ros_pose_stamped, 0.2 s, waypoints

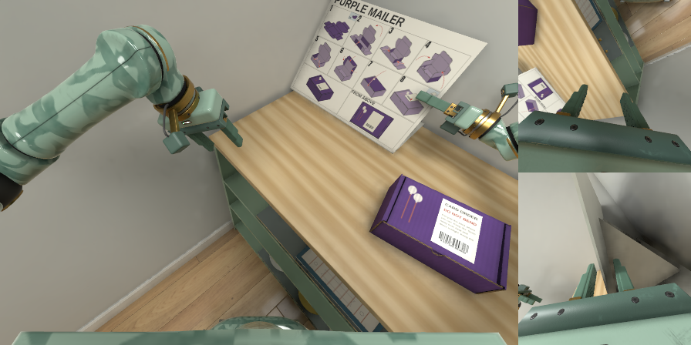R 655 -426 942, 74 67 1, 59 -64 -50, 32. L 478 76 960, 15 -39 -91, 15 92 -37, 60. Base. Head 0 55. Camera 161 0 1306, 57 0 -82, 0 -100 0
right_pose: {position: {x: 0.6555, y: -0.4260, z: 0.9422}, orientation: {x: -0.701, y: -0.076, z: -0.573, w: 0.419}}
right_gripper: {position: 0.0317}
left_pose: {position: {x: 0.4782, y: 0.0759, z: 0.9599}, orientation: {x: 0.060, y: 0.975, z: -0.195, w: 0.090}}
left_gripper: {position: 0.0598}
base: {forward: 0.0000, left: 0.0000, turn_left: 0.000}
head: {pan: 0.002, tilt: 0.961}

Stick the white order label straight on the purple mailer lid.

right_pose: {position: {x: 0.6560, y: -0.4261, z: 0.9425}, orientation: {x: -0.701, y: -0.076, z: -0.573, w: 0.418}}
right_gripper: {position: 0.0267}
left_pose: {position: {x: 0.4781, y: 0.0759, z: 0.9599}, orientation: {x: 0.060, y: 0.975, z: -0.195, w: 0.090}}
